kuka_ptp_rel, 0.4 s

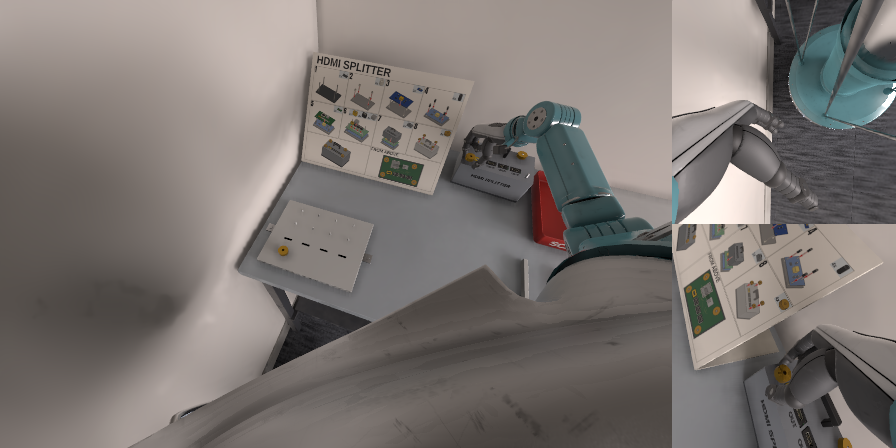R joints 8 44 22 74 51 -61 -20, 432 -601 951, 2 1 -100, 99 -17 2, 18, tips 16 25 124, 16 73 126, 7 44 74. L joints -34 12 -9 80 10 -50 7, -22 257 644, -71 0 -70, -70 3 71, 96, tips 15 12 123, 21 -106 124, 4 -106 125. Torso joints 436. Base. Head -26 57. Camera 96 -29 1479, 49 -23 -84, -43 -90 0

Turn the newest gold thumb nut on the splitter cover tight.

R: PTP_REL {A1 3.79, A2 1.16, A3 -1.59, A4 -5.63, A5 1.17, A6 0.79, A7 -3.20}
R: GRIP(15.3)
R: SET_index({index_x -0.7, index_y -2.5, index_z -0.4})
L: PTP_REL {A1 0.23, A2 0.10, A3 -0.01, A4 -0.15, A5 0.26, A6 -0.16, A7 -0.14}
SET_base({forward 0.0, left -0.1, turn_left -0.06})
